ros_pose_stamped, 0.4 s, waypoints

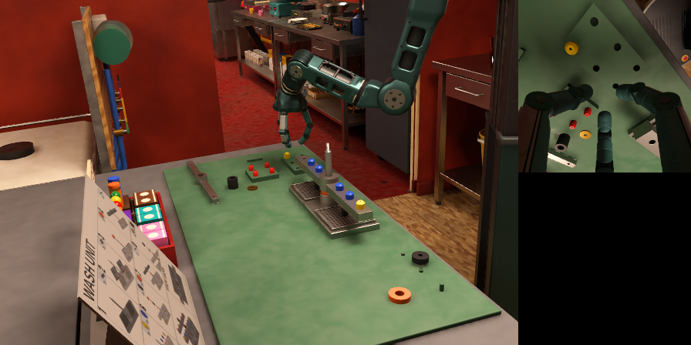R 466 -98 984, 0 0 -100, -68 73 0, 33, tips 0 -25 153, 22 12 153, -22 13 152. Base. Camera 184 1394 1487, 24 -90 -37, -97 -22 -9
pose: {position: {x: 0.4656, y: -0.0980, z: 0.9839}, orientation: {x: -0.367, y: 0.930, z: 0.001, w: 0.000}}
gripper: {position: 0.0335}
thumb: {thumb_x: 0.0000, thumb_y: -0.0253, thumb_z: 0.1527}
index: {index_x: 0.0215, index_y: 0.0124, index_z: 0.1527}
middle: {middle_x: -0.0217, middle_y: 0.0125, middle_z: 0.1522}
base: {forward: 0.0000, left: 0.0000, turn_left: 0.000}

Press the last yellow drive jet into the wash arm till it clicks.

pose: {position: {x: 0.4975, y: -0.1635, z: 0.9514}, orientation: {x: -0.367, y: 0.930, z: 0.001, w: 0.000}}
gripper: {position: 0.0336}
thumb: {thumb_x: 0.0000, thumb_y: -0.0250, thumb_z: 0.1526}
index: {index_x: 0.0214, index_y: 0.0124, index_z: 0.1526}
middle: {middle_x: -0.0215, middle_y: 0.0130, middle_z: 0.1521}
